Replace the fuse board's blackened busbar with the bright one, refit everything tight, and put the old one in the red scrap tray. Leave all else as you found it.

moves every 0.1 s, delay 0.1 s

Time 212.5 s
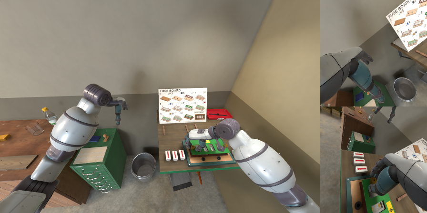C537 R549650347500600500416500555026t521534653i534581655m509581654e632629245 L435617383500600501493501400119t521513652i530370654m506370654e378627279

R501499500
R501498498
R490499493
R477500490
R470500499
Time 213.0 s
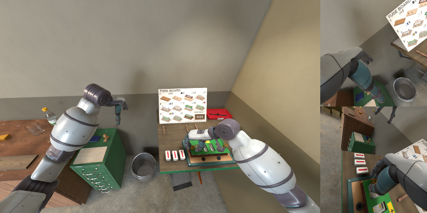C537 R545649344500600500416500555026t521534653i534581655m509581655e630630245 L435617382500600501493501400119t521513652i530370654m506370654e378627279

R473500512
R488500523
R504501525e491501516
R515500521
R520500512t497498500
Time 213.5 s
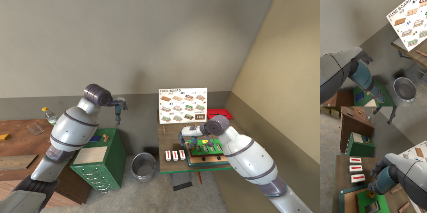C537 R541649353500600500416500555021t525539652i534581655m509581655e625633254 L435617383500600501493501400119t521513652i530370654m506370654e379627279

R524500502t496494501
R524501492t496491502
R515501481t499489502
R505501476t501490502
R501501481
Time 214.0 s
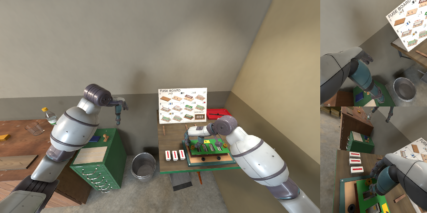C537 R549649349500600500416500555028t519532654i534581655m509581655e630630247 L435617383500600501493501400119t521513652i530370654m506370654e378628279

R502501491t502501500
Rt501504499
Rt501504499
R501500500
hold
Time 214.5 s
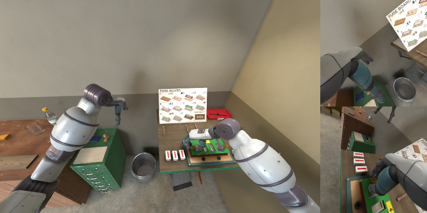C537 R549650347500600500416500555027t521534653i534581655m509581655e632629245 L435617383500600501493501400119t521513652i530370654m506370654e378627279

hold
hold
Rt500503500i500496500m500496500
Rt500504500i500494500m500495500
Rt500504500i500494500m500498500
Rt500504500i500494500m500501500
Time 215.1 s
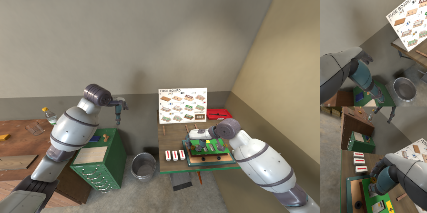C537 R549649347500600500416500555021t521537653i534577655m509579655e632629245 L435617383500600501493501400119t521513652i530370654m506370654e378627279

Rt500504500i500499499
Rt500504500i500499499
Rt500504500
Rt500500499m500498499
Rt501507498i499494499m500494498
Rt501515495i498490497m500491496
Rt502517495i498490497m499490497
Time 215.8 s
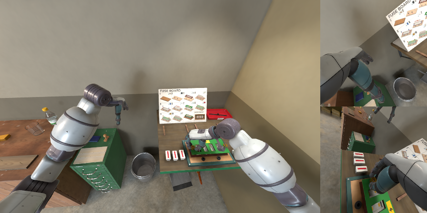C537 R550650347500600500416500555014t522542653i534575655m509579654e632629245 L435617383500600501493501400119t521513652i530370654m506370654e378627279

Rt501516495m499492497
R500500500500512500500
R499501499500532499500e486518481
R498501499501548499500
R498501499501554499500t503517494i498490497m500492497e459538481
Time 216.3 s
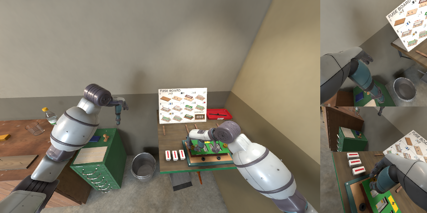C537 R549650347500600499444500583012t520543652i534574654m508578654e626636239 L435617383500600501493501400119t521513652i530370654m506370654e378627279

R498501500501556499500t504520493i498489496m500490496
R498501500501557498500t504522492i498488496m500489496
R498500500501557498500
R498500501500557498500
R499500500500547498500t506521492
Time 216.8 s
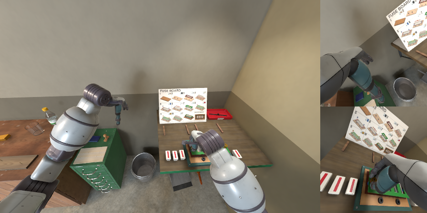C537 R549650346498600500541500591011t518544652i534573654m509579654e595655239 L435617382500600501493501400119t521513652i530370654m506370654e378627279

R499500500500526497500
R500500499
hold
Rt509521493m499487495
Rt505512497i498494498m499493497
